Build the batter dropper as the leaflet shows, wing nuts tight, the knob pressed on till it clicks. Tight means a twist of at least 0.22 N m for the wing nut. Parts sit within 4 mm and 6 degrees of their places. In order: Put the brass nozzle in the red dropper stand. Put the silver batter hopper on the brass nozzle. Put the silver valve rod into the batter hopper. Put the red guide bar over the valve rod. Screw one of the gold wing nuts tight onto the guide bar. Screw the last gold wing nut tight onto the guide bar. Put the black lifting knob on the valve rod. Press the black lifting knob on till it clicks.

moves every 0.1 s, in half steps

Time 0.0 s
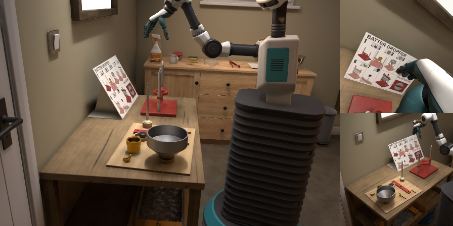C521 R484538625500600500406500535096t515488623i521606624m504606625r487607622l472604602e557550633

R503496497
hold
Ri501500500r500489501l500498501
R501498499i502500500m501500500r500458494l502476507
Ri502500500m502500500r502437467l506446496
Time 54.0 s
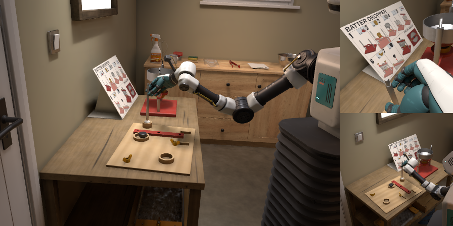C521 R479598582429569485479500598029t515523625i521567625m504568625r487568622l473570609e587608560

Rt500504500i500498500m500498500
Rt500503500
Rt500505500i500496500m500495500r500494500l500495500
Rt500505500i500496500l500495500
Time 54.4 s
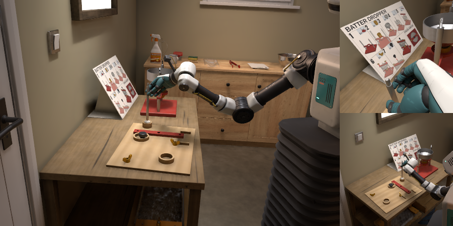C521 R479598581429569485479500598020t515529624i521563625m504564625r487564622l473566609e587608560

Ri500496500m500495500r500494500l500495500
Rt500505500i500496500m500495500r500494500l500495500
Rt500505500i501496500m500495500r500494500l500495500
Rt500505500i500495500m500495500r500494500l500495500
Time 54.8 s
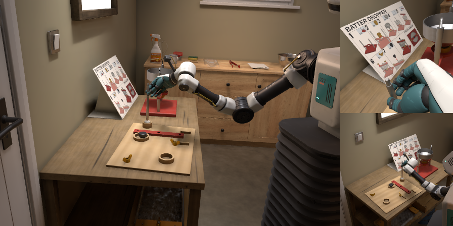C521 R479598581429569485479500598009t515534625i521559625m504557625r487556622l473559609e587608560

Rt500500499i501500500m500495500r500495499l500495500
Rt500503499i500498499m500500499l500495500
Rt501511497i500495498m500499499r500498500
Rt502518494i499492497m501498498
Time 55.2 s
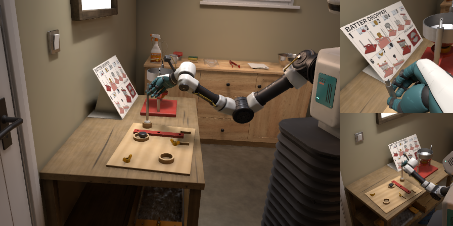C521 R479598582429569485479500598007t515535624i521558625m504555625r487551621l473553609e587608560

R501488499i499491497m501496498
R501476499
R501458499t502515495i499489496m500494497
R504444498t502516494i499488496m500493497
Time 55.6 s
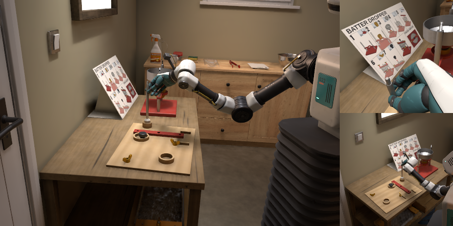C521 R479596582429569485479500598005t515537624i521559626m504556625r487551622l473553609e586607560

R504442498t503518493i499487495
R504452498t503519493m501493497
R504468498
hold
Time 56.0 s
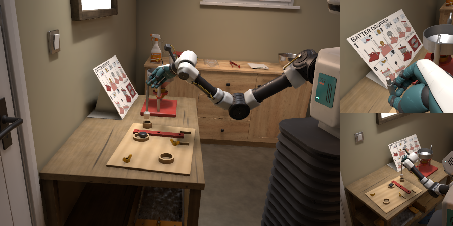C521 R479586582429569485479500598005t514537624i521558626m504556626r487551622l473553609e582603559

R501492499
hold
hold
hold
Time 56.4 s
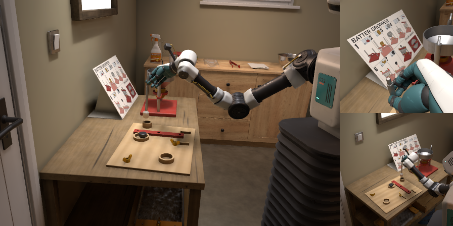C521 R479586582429569485479500598005t514537624i521558626m504556626r487551622l473553609e582603559

hold
R501476520500504500500
R497454543500508500500t504519493m500492496
R495430565500512500500
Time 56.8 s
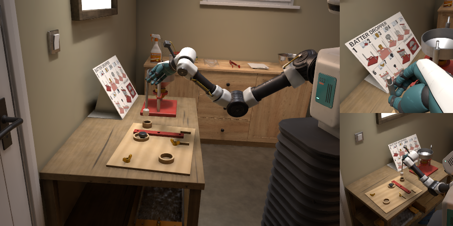C521 R478582586429569487482500598005t514537624i521558626m504556625r487551622l473553609e580600561

R494420575500514500500
R495408581501518501500
R496402582503518500500
R500400581501518499500
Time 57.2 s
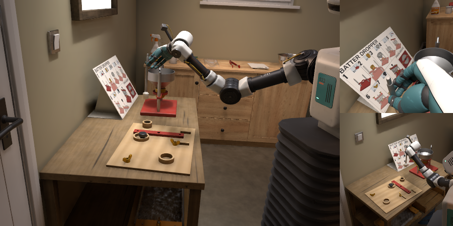C521 R476565603428569496493500600005t515537624i521558626m504556625r487551622l473553609e572585566

R505400582501520499500
R512404583501522499500
R518408585501522499500
R526420591500522500500
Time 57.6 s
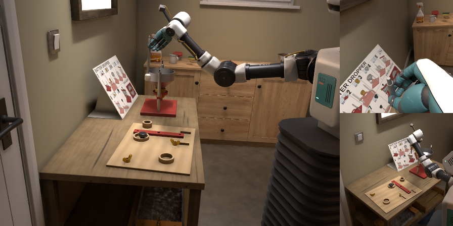C521 R478546621429570506508499600005t515537624i521558626m504556625r487551622l473553609e566565567

R535432596501522499500
R547456598501522499500
R552480595501522499500
R550508582501520499500
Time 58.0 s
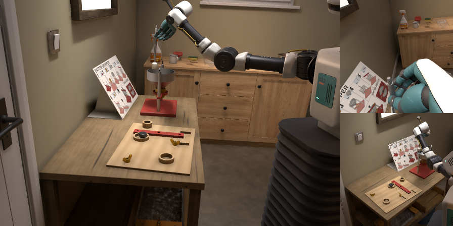C521 R486537642432571517523499597005t515537624i521558626m504556625r487551622l473553609e566552573

R542532564503514500500
R531554541501508501500
R520568520500506500500
R510570506
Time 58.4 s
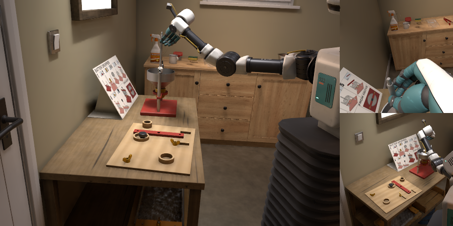C521 R492546653433571522530498595005t514537624i521558626m504556625r487551622l473553609e571561580

R506568500t505519493i499487495
R505556497
R504542496
R503524497
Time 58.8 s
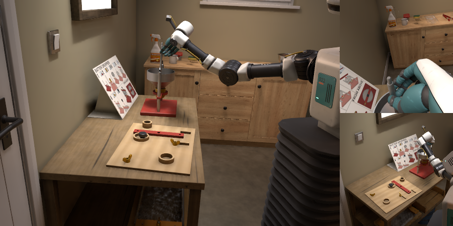C521 R492561653434572523531498595005t515537624i521558626m504555625r487551622l473553609e576571583

R504512498
R504504498
hold
hold
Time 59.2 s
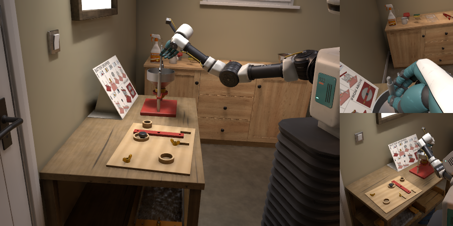C521 R492564653434572523531498595005t515537624i521558626m504555625r487551622l473553609e576572583

hold
R505496497
R505500497503500500500
R505502497506500500500
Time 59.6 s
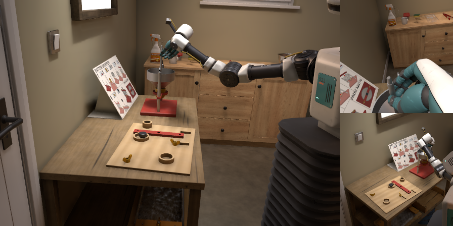C521 R492564653434572523531498595005t516537624i521558626m504555625r487551622l473553609e577573584

R505502497506500500500
R505502497504500498500
R505502497504500498500
R505504497
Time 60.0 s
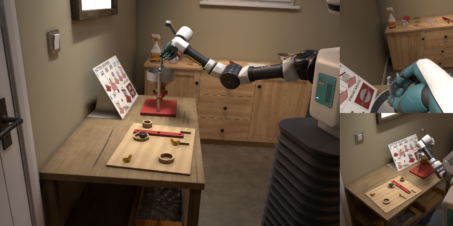C521 R493566653435572526531494595005t516537624i520558626m504555625r487551622l473553609e578575584

R504506498503500500500
R504506498t503519493
R503506497
R503506497
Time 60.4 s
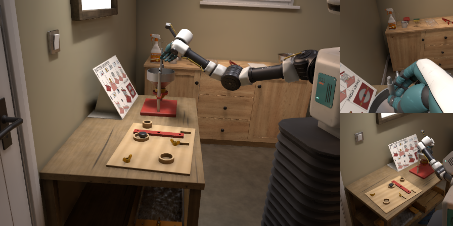C521 R493568653435571526531493595005t516537624i520558626m504555625r487551622l473553609e579576584

R504506498
R504506498
R504506498
R505508497
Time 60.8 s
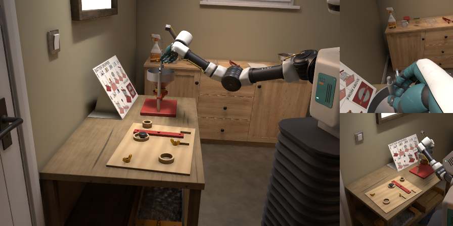C521 R493570653435571526531493595005t516537624i520558626m504555625r487551622l473553609e580578584

R505506497
R504506498
R503506497
R503508497t502519493i500486495
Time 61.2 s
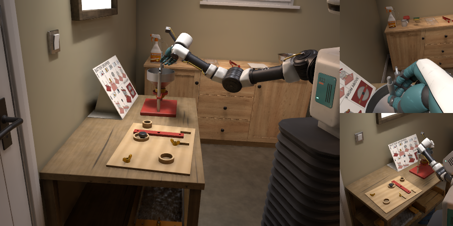C521 R493573653435571526531493595005t516537624i520558626m504555625r487551622l473553609e581579585

R503506497
R504506498
R504506498
R504506498
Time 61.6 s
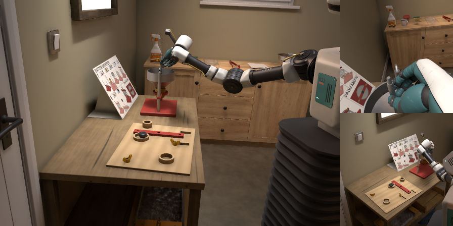C521 R493575653435571526531493595004t515537624i522558626m504555625r487551622l473553609e581580585

R504506498
R504506498
R504506498
R503506497
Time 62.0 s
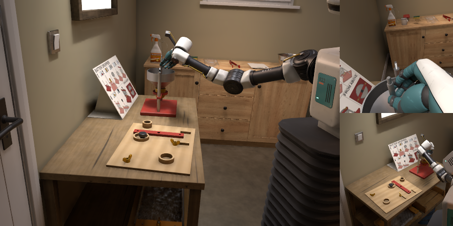C521 R493578653435571526531493595004t515537624i522558626m504555625r487551622l473553609e582581585

R503506497
R504506498
R504508498
R503494497
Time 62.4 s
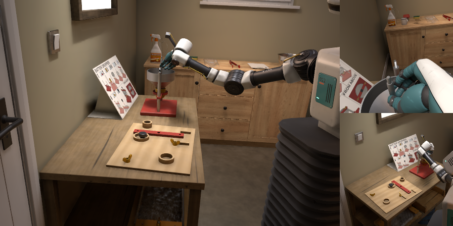C521 R493579653435571527531493595004t516537624i522558626m504555625r487551622l473553609e583582586

hold
R501494499
hold
hold
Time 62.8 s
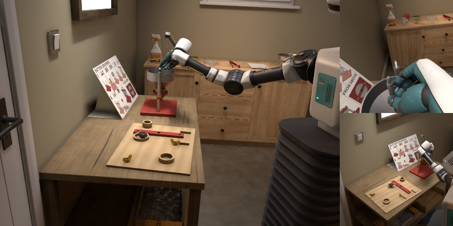C521 R493579653435572526531493595004t516537624i522558626m504555625r487551622l473553609e583582585

hold
R504496498t502515495i498489496m500495497
R504498498t501506498i499496498m500498499
Rt500499500i500501500m500501500r500501500l500501500
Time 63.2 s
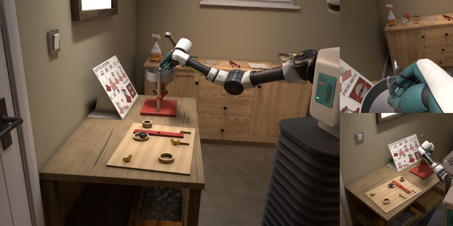C521 R493579653435571526531493595006t516536624i522559626m504555625r487551622l473553609e583582586

Rt500497500i501503500m500503500r500503500l500503500
Rt500495500i501504500m500505500r500506500l500506500
Rt500485499i500514499m500516500r500522500l499516500
Rt500484500i499515500m500518501r500519500l500520500
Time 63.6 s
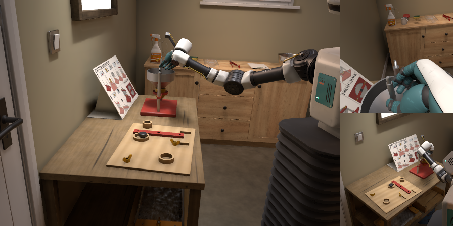C521 R493579653435571526531493595026t516526624i522568625m504566625r487565622l472565609e583582586

Ri499511500m500513500l500516500
Rt499495500r500507500l500509500
Rr500504500
R505494497
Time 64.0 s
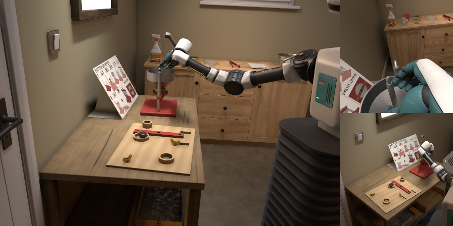C521 R493579653435571526531493595042t515518624i521576626m504575625r487575622l472577610e583582586

R518490492
R532484485500498500500
R542482468498498496500
R541482448497498492500t500495501i500505500m500505501r500505500l500506500
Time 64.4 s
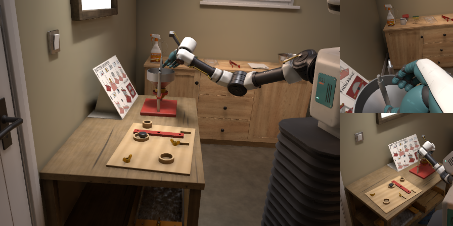C521 R499577649436573525530493595043t515518624i521576626m504575625r487576622l472578610e588585590

R531488423494498486500
R521500404492496482500t500496500m500504500
R508518389492494476500
R496536384490494472500
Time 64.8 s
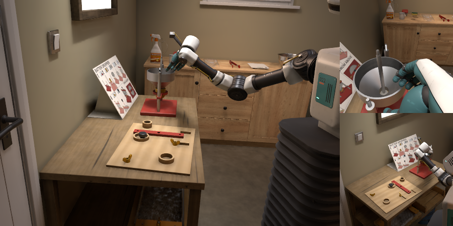C521 R502579629446582520526494596052t515513624i522580626m504580625r487581622l472583610e587589585

R488550385488494471500
R484562389488494471500
R483568396490494472500
R484574400491494474500
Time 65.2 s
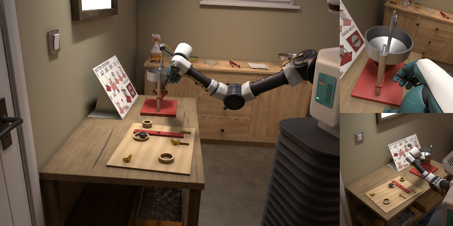C521 R499594606463592511522497598052t515513624i522580626m504580625r487581622l472583610e579595567

R484578400491492474500
R483578402493494475500
R483574399493494475500
R484570397494494476500
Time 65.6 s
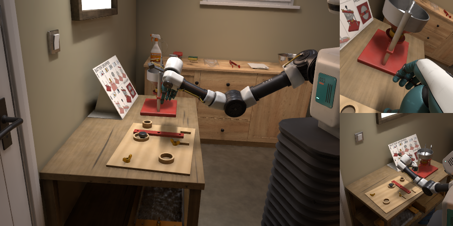C521 R496611586481598505517498599052t515513624i522580626m504580625r487581622l472583610e575597550

R487568395494494476500
R490562397495494479500
R492554404495496482500
R496542421495496485500
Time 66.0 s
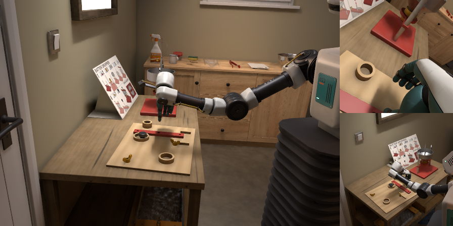C521 R494624565495600501513499599052t515513624i522580626m504580625r487581622l472583610e572595535

R497528444497496489500
R499514465498498493500
R502504483
R503498494
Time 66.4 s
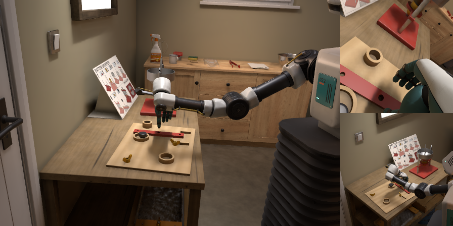C521 R494627559500600500512500599052t515513624i522580626m504580625r487581622l472583610e571593530

hold
hold
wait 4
R500510500
R500524500
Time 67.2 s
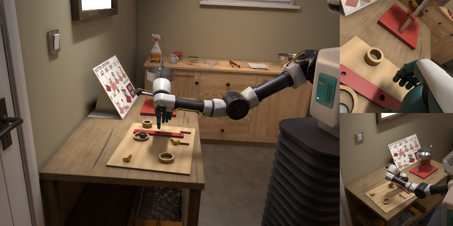C521 R493629559500600500511500599052t515513624i522580626m504580625r487581622l472583610e571593530

R500536500
R501538499
R501536499
R501528499t500506500i499495500m500495500r500495500l500496500
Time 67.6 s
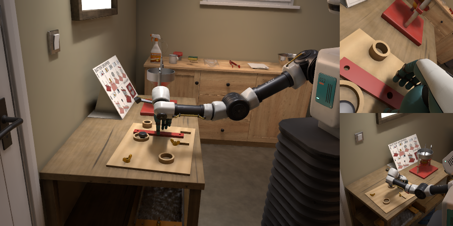C521 R493637559500600500512500599052t515513624i521580626m504580625r487581622l472583610e571593530

R503518500
R504510498t500506500i500495500m500495500r500495500
Rt500502500m500499500r500497500l500496500
Rt501508499i500495499m501498500
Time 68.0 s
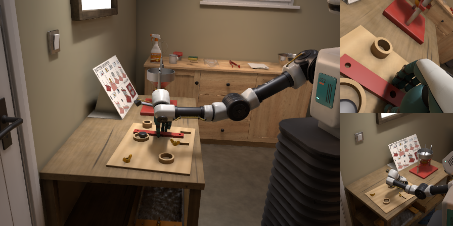C521 R493640559500600500512500599041t515519624i521575626m504575625r487575622l472579610e571594530

Rt501512498i500493499m501497499r500495500l500493500
Rt501517496i500490498m500495499r500494500l500494500
Rt501516496i500492498m500495499l500495500
Rt501515496i500490498m500495499r500496499l500496500
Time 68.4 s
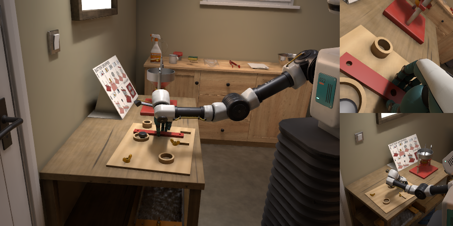C521 R493640559500600500512500599028t516528623i521570625m504571624r487570622l472571610e571594530

R503494500i499490498m500495499
R503484500i499489498r501496499l500497500
R503472500t501516496
R501456499
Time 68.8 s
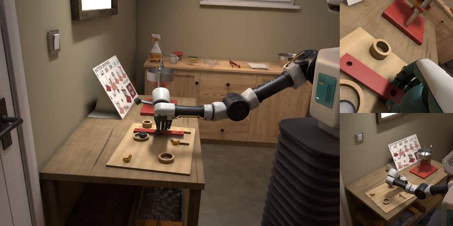C521 R493638559500600500511500599027t516527623i521569625m504570624r488569622l473568610e571594530

R503446497m500496499
R503448497
R503460500
R503478500
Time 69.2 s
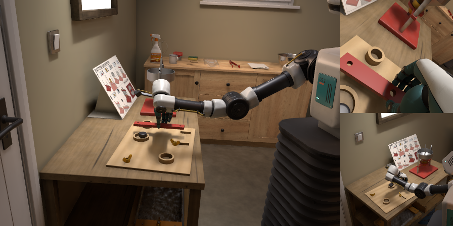C521 R493629559500600500511500599027t516527624i520570625m504570625r488569622l473567610e571592530

hold
hold
R503482497
R503468497
R503458500
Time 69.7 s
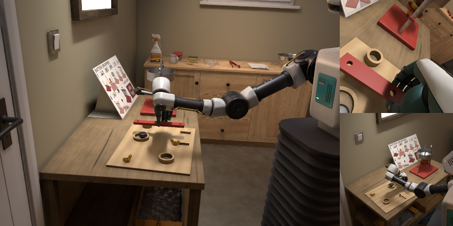C521 R493626559500600500512500599027t516527624i520570625m504570625r488569622l473567610e570592530

R503460500
R503466500
R501476499
R504486498t499517495i500489497r500498500
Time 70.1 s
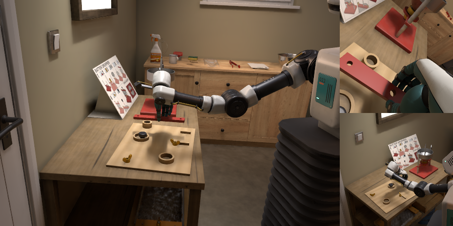C521 R493620559500600500511500599027t516527624i520570625m504570625r488569622l473567610e569590530

hold
hold
hold
R501494499 B500499500
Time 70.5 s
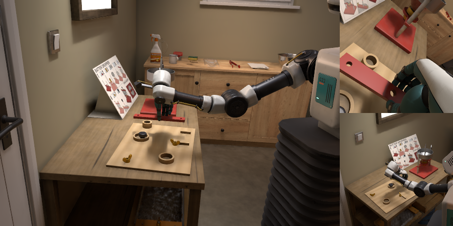C521 R493620559500600500512500599027t515527624i521569625m504570625r488570622l473567610e569590530

B503491500
B507477500
B511462501
B513453501
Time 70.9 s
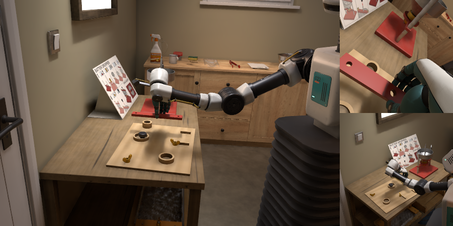C521 R490619563500600501511500599027t515527624i521569625m504570625r488570622l473567610e564590538

B514452501
B513457500
B509469500
B504485500
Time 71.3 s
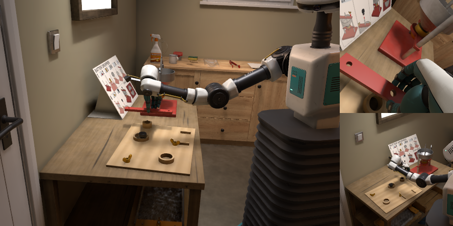C521 R479621585500600499511501599027t515527624i521569625m504570625r488570622l473567610e555590555

hold
hold
hold
hold
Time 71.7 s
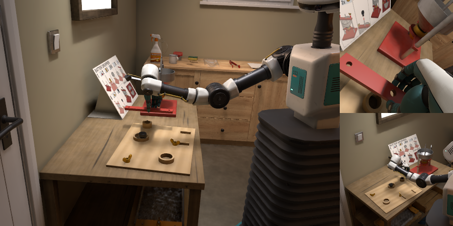C521 R480619583500600500511500599027t515527624i521569625m504570625r488570622l473567610e555590555

hold
hold
hold
hold
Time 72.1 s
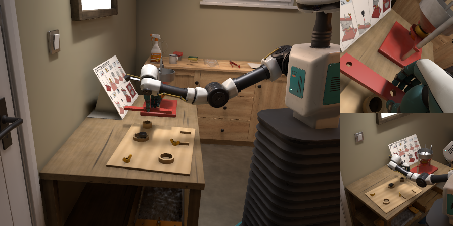C521 R479620584500600500511500599027t515527624i521569625m504570625r488570622l473567610e555590555

hold
hold
R497464506500488500500
R494432513500474500500
